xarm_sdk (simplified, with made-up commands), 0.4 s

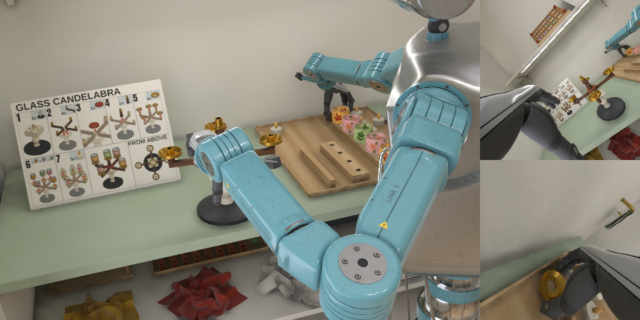R 396 -716 26, 0 0 -100, -58 -82 0, 67, tips 15 6 124, 24 88 126, 6 87 125. L 461 226 275, 31 -36 -88, -58 66 -48, 96, tips 15 12 123, 21 -106 124, 4 -106 125. Base. Camera 46 1089 763, 33 -83 -44, -94 -33 -8
right.set_servo_cartesian([395.6, -716.3, 25.9, -179.8, -0.1, -35.3])
right.set_gripper_position(590)
right.move_thumb(15.4, 6.0, 124.0)
right.move_index(23.8, 87.8, 125.6)
right.move_middle(6.3, 87.4, 125.2)
left.set_servo_cartesian([460.9, 226.2, 274.6, -151.5, -0.2, -139.0])
left.set_gripper_position(850)
left.move_thumb(15.2, 12.0, 123.1)
left.move_index(21.2, -105.7, 124.2)
left.move_middle(4.1, -106.2, 125.3)
base.move(0.0, 0.0, 0.0)

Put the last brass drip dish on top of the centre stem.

right.set_servo_cartesian([395.9, -716.5, 20.3, -179.9, -0.2, -35.3])
right.set_gripper_position(454)
right.move_thumb(15.5, 14.8, 124.0)
right.move_index(23.8, 80.7, 125.6)
right.move_middle(6.3, 79.0, 125.3)
left.set_servo_cartesian([460.9, 226.1, 274.5, -151.5, -0.2, -139.0])
base.move(0.1, 0.1, 0.0)
